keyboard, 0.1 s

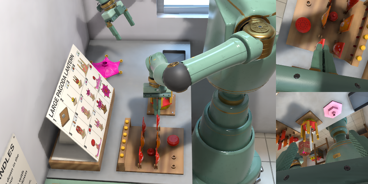R -105 923 1348, 47 85 -24, 48 -2 88, 110. L 23 1086 991, -2 93 -37, -100 -2 2, 2. Base. Camera 1220, -4 70 71, 100 5 0

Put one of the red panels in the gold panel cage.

L> a7 r7 w12 q6 x1
